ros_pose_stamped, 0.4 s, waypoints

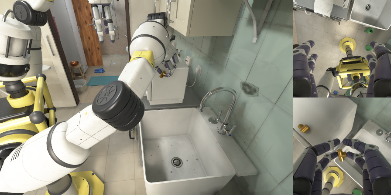R 886 -113 665, 40 24 -88, 32 -94 -11, 7, tips 29 -18 231, 29 14 229, -29 29 234, -29 -30 234. L 563 93 881, 0 0 -100, -16 -99 0, 202, tips 29 117 235, 29 -117 235, -29 -117 234, -29 117 235. Camera 335 -835 1059, 40 72 -57, 87 -49 0
right_pose: {position: {x: 0.8857, y: -0.1131, z: 0.6655}, orientation: {x: -0.960, y: -0.146, z: -0.223, w: 0.090}}
right_gripper: {position: 0.0070}
right_thumb: {thumb_x: 0.0295, thumb_y: -0.0184, thumb_z: 0.2307}
right_index: {index_x: 0.0295, index_y: 0.0142, index_z: 0.2293}
right_middle: {middle_x: -0.0295, middle_y: 0.0289, middle_z: 0.2337}
right_ring: {ring_x: -0.0295, ring_y: -0.0297, ring_z: 0.2343}
left_pose: {position: {x: 0.5634, y: 0.0927, z: 0.8814}, orientation: {x: -0.997, y: 0.081, z: 0.000, w: 0.001}}
left_gripper: {position: 0.2017}
left_thumb: {thumb_x: 0.0295, thumb_y: 0.1168, thumb_z: 0.2345}
left_index: {index_x: 0.0295, index_y: -0.1168, index_z: 0.2345}
left_middle: {middle_x: -0.0295, middle_y: -0.1169, middle_z: 0.2345}
left_ring: {ring_x: -0.0295, ring_y: 0.1168, ring_z: 0.2345}

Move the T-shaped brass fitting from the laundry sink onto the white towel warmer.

right_pose: {position: {x: 0.9432, y: -0.0221, z: 0.7290}, orientation: {x: -0.936, y: -0.198, z: -0.280, w: 0.080}}
right_gripper: {position: 0.0064}
right_thumb: {thumb_x: 0.0295, thumb_y: -0.0182, thumb_z: 0.2307}
right_index: {index_x: 0.0295, index_y: 0.0147, index_z: 0.2296}
right_middle: {middle_x: -0.0295, middle_y: 0.0141, middle_z: 0.2286}
right_ring: {ring_x: -0.0295, ring_y: -0.0137, ring_z: 0.2288}
left_pose: {position: {x: 0.5637, y: 0.0927, z: 0.8814}, orientation: {x: -0.997, y: 0.081, z: 0.000, w: 0.000}}
